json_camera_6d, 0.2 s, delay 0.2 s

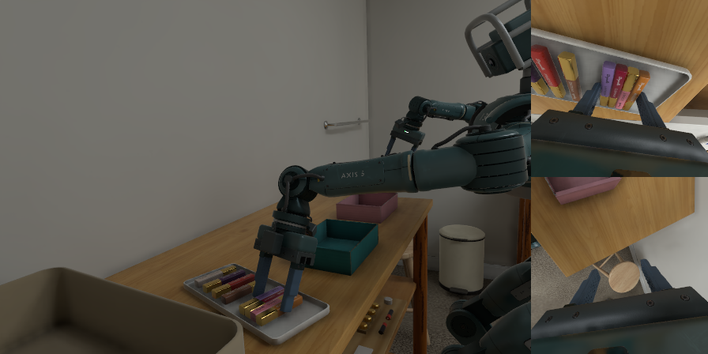R 515 -76 1376, -26 89 36, -72 -43 54, 72. L 12 215 629, -24 96 -12, 66 7 -75, 63. Base. Camera 1113, -7 -99 -15
{"right": {"position": [0.515, -0.076, 1.376], "rotation": [-0.639, 0.121, -0.760, -0.723, -0.432, 0.539], "gripper": 0.072}, "left": {"position": [0.012, 0.215, 0.629], "rotation": [0.710, 0.258, 0.656, 0.663, 0.072, -0.745], "gripper": 0.063}, "base": [0.000, 0.000, 0.000]}

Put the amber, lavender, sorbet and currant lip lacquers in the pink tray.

{"right": {"position": [0.515, -0.076, 1.376], "rotation": [-0.639, 0.120, -0.760, -0.723, -0.430, 0.540], "gripper": 0.072}, "left": {"position": [0.011, 0.200, 0.626], "rotation": [0.709, 0.258, 0.656, 0.663, 0.073, -0.745], "gripper": 0.058}, "base": [0.000, 0.000, 0.000]}
